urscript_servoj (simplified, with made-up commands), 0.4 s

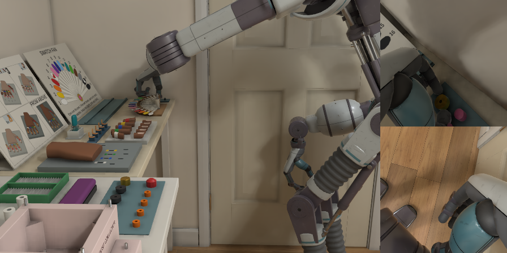R joints -9 13 -16 109 3 -75 8, 166 -155 446, -62 -13 -77, 75 17 -63, 37, tips 21 29 153, 30 87 155, 6 87 154. L joints 85 29 -78 87 28 -74 75, 837 69 788, 1 1 -100, -98 -20 -1, 17, tips 24 -32 134, 26 -84 135, 9 -54 93. Torso joints 461. Base. Camera -383 1488 1204, 55 -79 -28, -82 -57 -2
right: servoj([-0.1506, 0.2297, -0.2863, 1.8967, 0.0443, -1.3087, 0.1354])
right: rq_move(175)
right: set_thumb([0.021, 0.029, 0.153])
right: set_index([0.030, 0.087, 0.155])
right: set_middle([0.006, 0.087, 0.154])
left: servoj([1.4899, 0.5063, -1.3570, 1.5256, 0.4947, -1.2904, 1.3036])
left: rq_move(219)
left: set_thumb([0.024, -0.032, 0.134])
left: set_index([0.026, -0.084, 0.135])
left: set_middle([0.009, -0.054, 0.093])
set_torso([0.461])
set_base([0.000, 0.000, 0.0000])

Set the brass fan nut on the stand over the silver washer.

right: rq_move(176)
right: set_thumb([0.022, 0.029, 0.153])
right: set_index([0.030, 0.087, 0.154])
left: servoj([1.4881, 0.5059, -1.3572, 1.5238, 0.4924, -1.2876, 1.3039])
left: rq_move(227)
left: set_thumb([0.024, -0.036, 0.134])
left: set_index([0.026, -0.082, 0.136])
left: set_middle([0.009, -0.054, 0.092])
set_base([0.000, 0.000, -0.0001])
